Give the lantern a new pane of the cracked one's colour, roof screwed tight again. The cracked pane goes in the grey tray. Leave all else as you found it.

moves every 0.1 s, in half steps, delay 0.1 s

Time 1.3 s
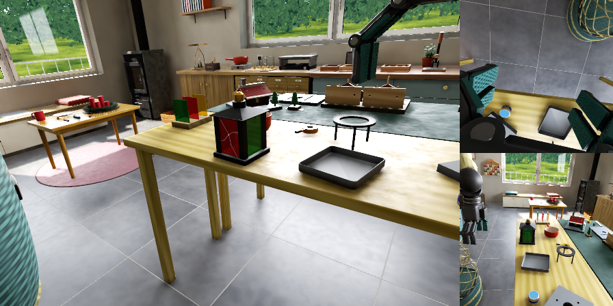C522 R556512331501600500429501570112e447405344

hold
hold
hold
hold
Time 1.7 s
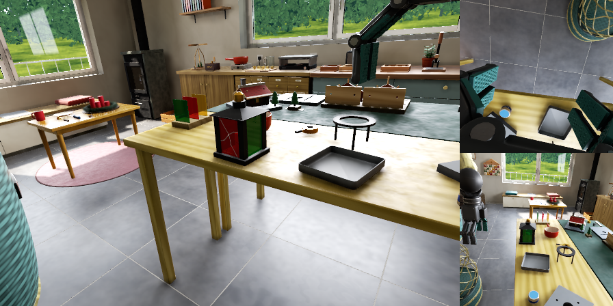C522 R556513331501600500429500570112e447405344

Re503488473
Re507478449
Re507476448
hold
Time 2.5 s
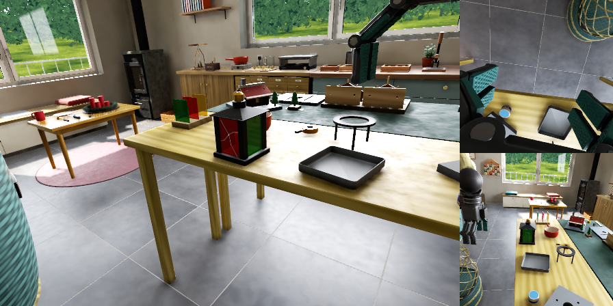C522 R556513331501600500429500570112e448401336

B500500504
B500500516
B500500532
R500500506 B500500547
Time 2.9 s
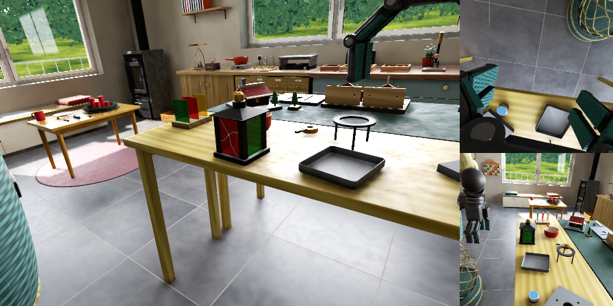C522 R555513339501600501426500567112e447401339

B500500559
R499498504 B500500567
R497498501 B500500569
R497498501 B500500567
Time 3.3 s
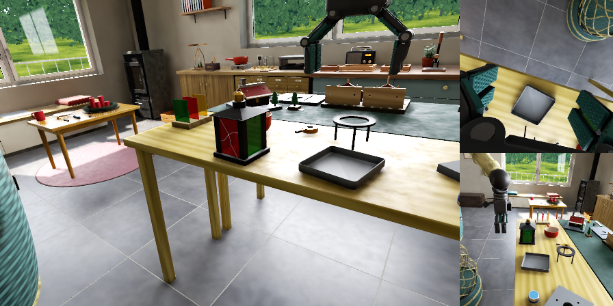C522 R548513370501600500416500554112e443401349

B500500561
B500500550
B500500535
R501500496 B500500519
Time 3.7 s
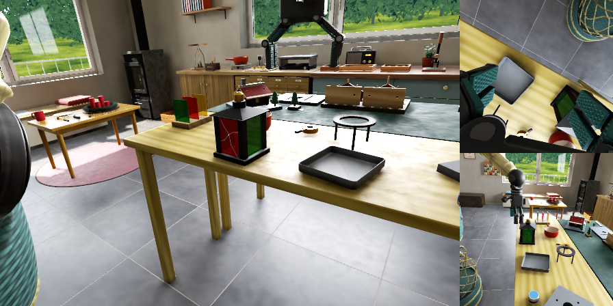C522 R535512400501600500408501538112e433401363

hold
R502500494
hold
hold
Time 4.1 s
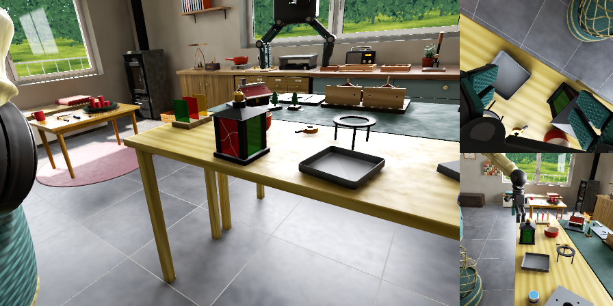C522 R535513401501600500407500537112e433401363

hold
R492500510500520500500
R484502522499540502500
R477504537497560501500e466528552
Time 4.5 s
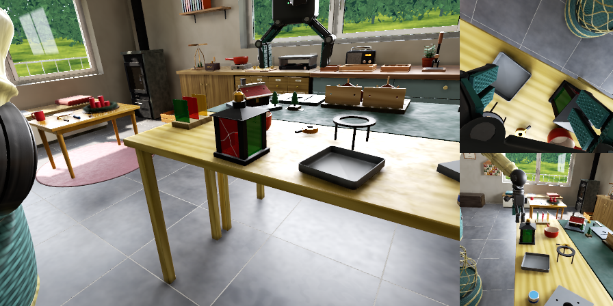C522 R533513403500600501413500550112e430403367

R473504544498574499500e477514526
R470504545500582500500e493498496
R470502545500584500500e497494491
R469504547500586500500e494498498
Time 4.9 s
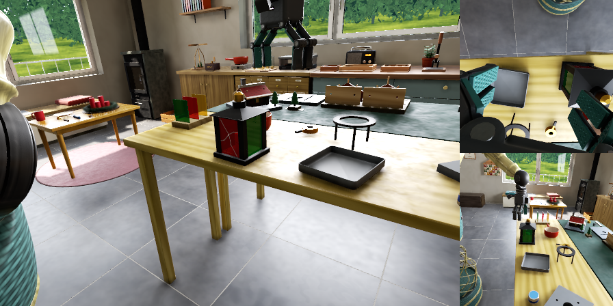C522 R527514411500600500449500586112e427405370

R468504550500584500500e496496494
R469504549500584500500e494500498
R470504545500586500500e496500499
R469504547500586500500e502496494
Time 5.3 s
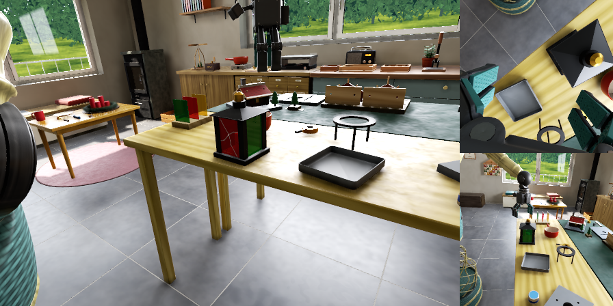C522 R521515421500600500510500600112e426405370

R469504549501584498500e508494490
R469504547501584498500e500500500
R469504547500586500500e501502503
R469504549500586500500e506500502
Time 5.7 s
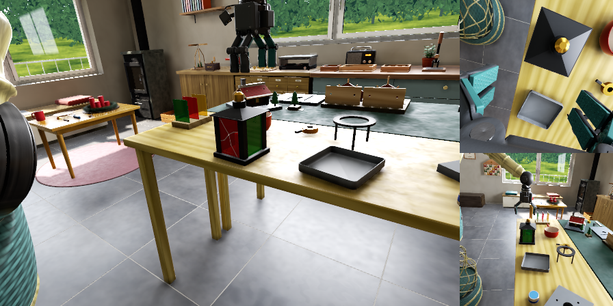C522 R514516431500600500567500574112e425405370

R469504547500584500500e501502504
R469504547500586500500e503504505
R468504550501586498500e508502503
R473504544501576498500e510500501
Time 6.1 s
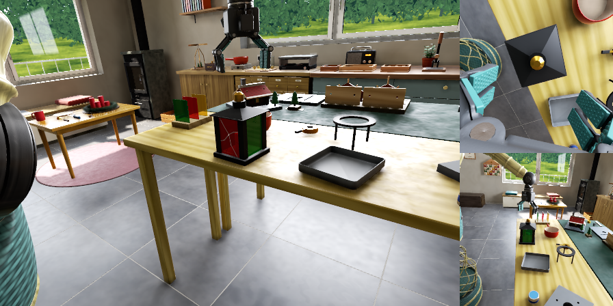C522 R506517443500600499599500511112e426406372

R479504531502558501500e505502504
R487502519502534501500e503502503
Re503498499
R500498500500502500500
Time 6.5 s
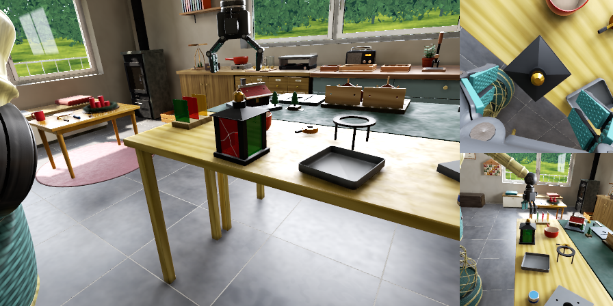C522 R503518448500600500599500483112e426406373

hold
R498500499500500500460
R500514500500500500460
R501532498500502500460
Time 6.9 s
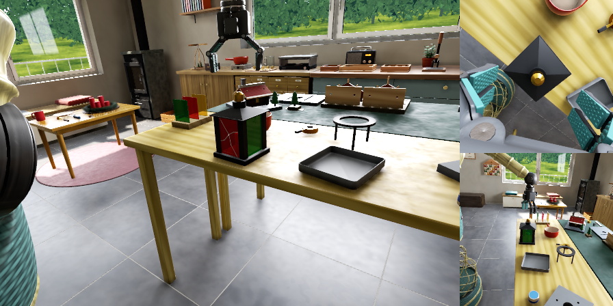C522 R503518448500600500598500483108e426406373

R503548497500502500460
R501552498500502500464
R501548498
R501540498
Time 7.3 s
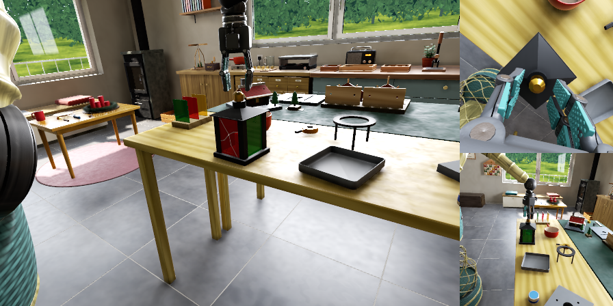C522 R504528447500600499598500481039e428408376

R500526500
hold
R498502499
hold
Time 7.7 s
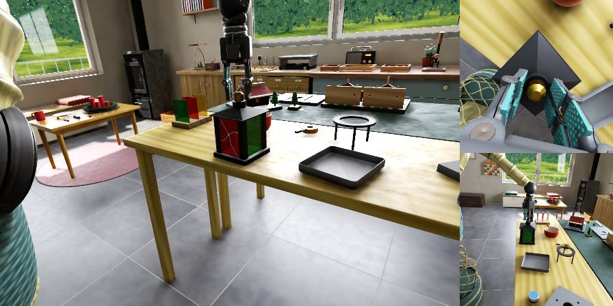C522 R504533447500600500598500481040e430410379

R500500500500500500460
hold
hold
hold
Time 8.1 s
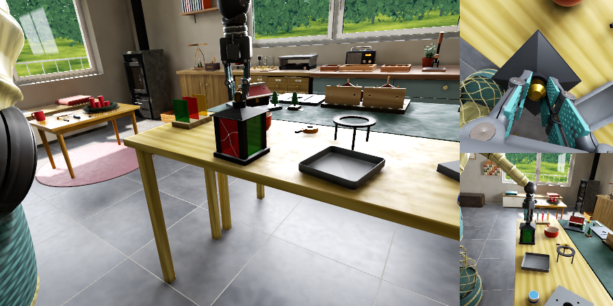C522 R504533447500600500598500481025e430410379

hold
R498500499500492500500
R498504499502482501500
R498506499502454501500
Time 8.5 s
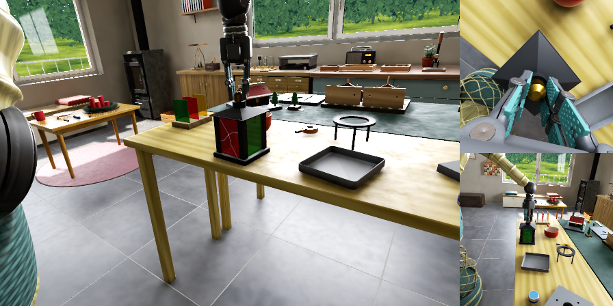C522 R504533447500600500599500486024e431409378

R498506499502422501500e567478459
R498506499501402503500
R498504499501394503500
R498502499501394503500e593486445
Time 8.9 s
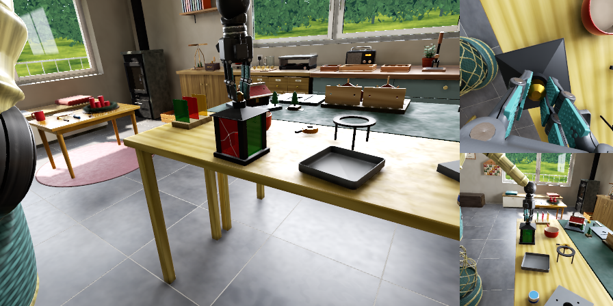C522 R504533447501600500587499550024e445405369

R498500499501396503500
R498500499501396503500
R497500501499394504500e600502447
R497500501499394504500
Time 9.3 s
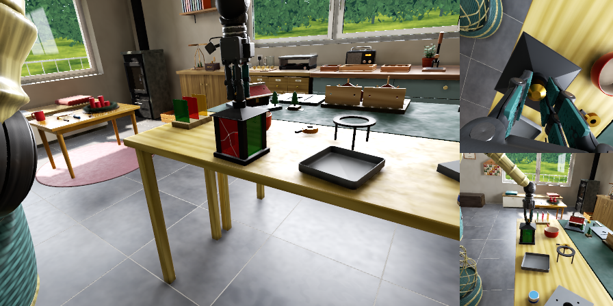C522 R504533447501600500536499593024e458403361

R498500499499394504500
R497500501499394504500
R497500501499396504500e599526457
R497500501499396504500
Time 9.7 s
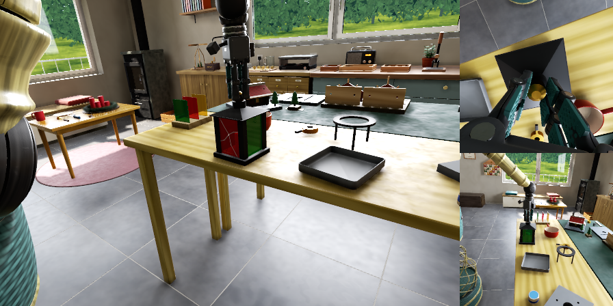C522 R504533447501600500452500588024e482407349

R497500501499394502500e598538461
R497500501499396502500
R497500501499396502500
R497500501499396502500
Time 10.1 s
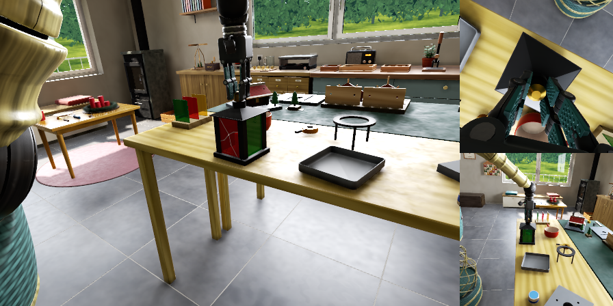C522 R504533447501600500407501538024e497413344

R497500501499396502500e582554475
R497500501499394502500
R499500502499394502500
R497498503499396502500e566556484
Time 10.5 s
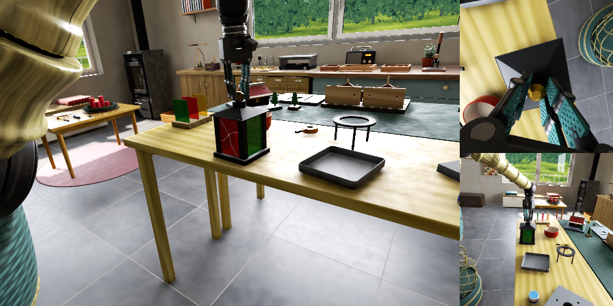C522 R504533447501600500412501453024e516425338

R497498503499398502500
R499498502499396502500
R499498502499394502500e551554492
R497498503499394502500
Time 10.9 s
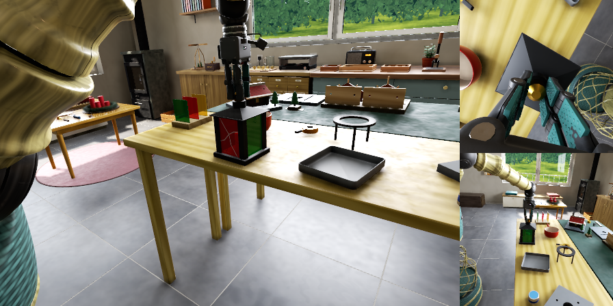C522 R504533447501600500460501408024e525433335

R497498501499396502500
R497498501499396502500e537548498
R497498501497396501500
R499498502498406499500
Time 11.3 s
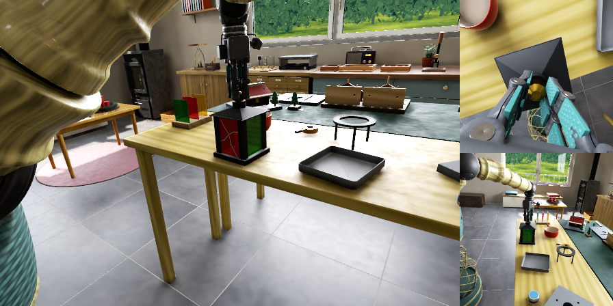C522 R504533447500600501536500407024e534443334

R497498501498422499500e521532501
R497498503498450499500
hold
R497498501500496500500
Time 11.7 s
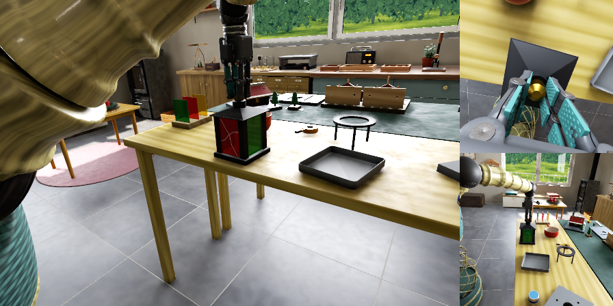C522 R504533447500600500575500434024e538450334

hold
R497498501498500499516
R497498503
hold
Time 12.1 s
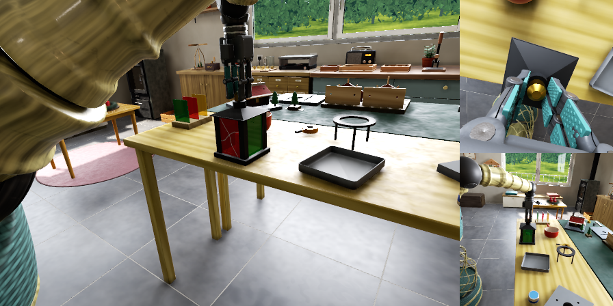C522 R504532447500600500576500435040e539450333

hold
hold
R498500499500516500500
R498500499500544500500
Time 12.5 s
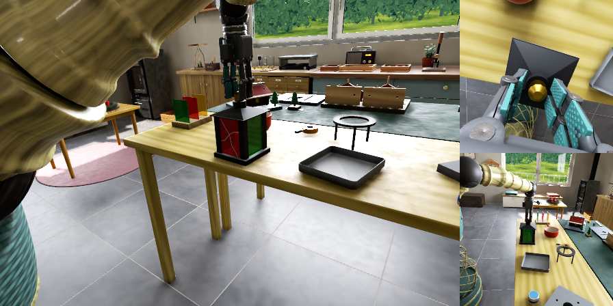C522 R504532447500600500575500434041e538450334

R498498499500572500500
R498498499500592500500e477466501
R500500500500604500500
R500500500500610500500e467456504
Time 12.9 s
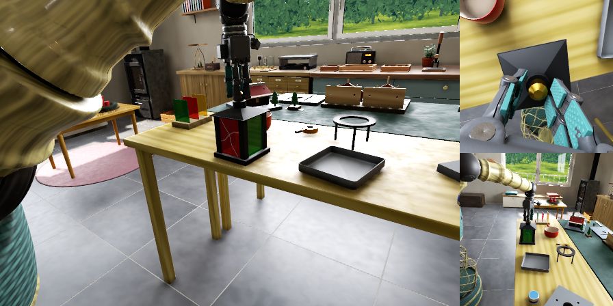C522 R504532447500600500527500404041e535445334

R498498499501610498500
R498498499501608498500e457452509
R498498499500608500500
R500500500500610500500
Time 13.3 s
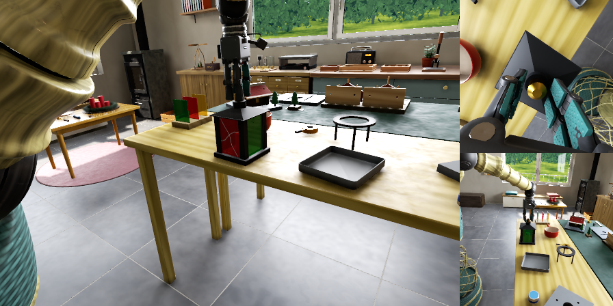C522 R504533447500600500449500414041e526435335

R500498500500608500500e444450515
R497498501500608500500
R498500499500608500500
R498500499498608499500e429450523
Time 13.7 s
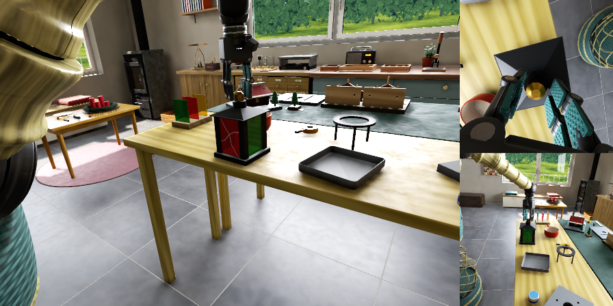C522 R504533447500600500402500478041e514424338

R498498499498610499500
R500498500500610500500e423456529
R500498500501608498500
R498500499498608499500e414462534
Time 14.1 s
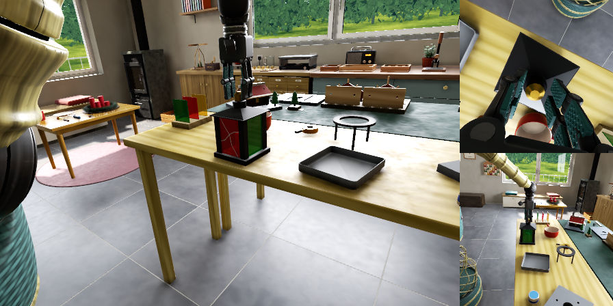C522 R504532447500600500417499556041e498413343

R498500499498608499500
R500500500500608500500e413472538
R500498500501606498500
R498498499498608499500e409484543
